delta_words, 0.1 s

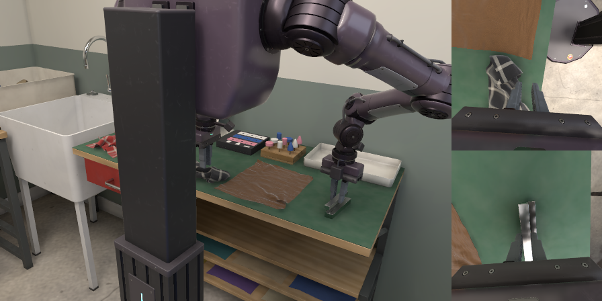R 350 544 972, 0 100 0, 76 0 -65, 16. L -55 503 1110, 0 100 1, -54 1 -84, 18. Base. Camera 1404, 1 38 92, 100 -2 0

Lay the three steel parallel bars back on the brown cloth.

R right 6 down 3 near 5 close 16 L right 0 B500500500
